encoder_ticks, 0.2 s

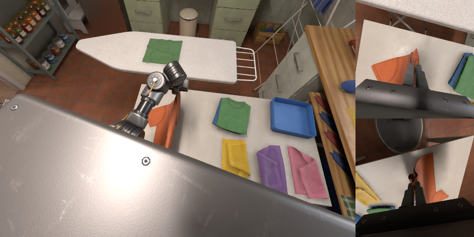R joints 12 -6 -87 107 2 -110 73, 191 115 957, 20 5 -98, -22 98 1, 6. L joints 18 1 -7 93 -32 -95 51, 559 199 956, 30 7 -95, 22 -98 0, 7. Torso joints 945. Base. Camera 108 23 1619, 41 16 -90, 36 -93 0
2188,1983,1058,3271,2075,792,2874,6,2250,2060,1966,3111,1684,967,2630,7,945,0,0,2048

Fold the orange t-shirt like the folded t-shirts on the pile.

2178,2009,1071,3282,2078,813,2859,7,2259,2079,1910,3087,1700,993,2668,7,945,0,0,2048
